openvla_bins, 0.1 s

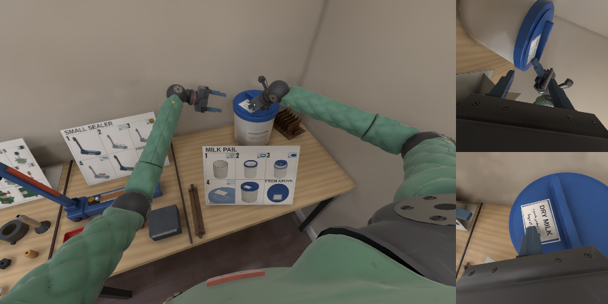R 116 -230 958, -42 7 91, 78 -49 40, 0. L -32 -236 912, 93 7 37, 29 -77 -57, 70. Base. Head -20 50. Camera 878, 0 -63 -77

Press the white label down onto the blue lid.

128 130 130 128 128 128 0 128 128 128 128 128 128 162 128 128 128 128 128
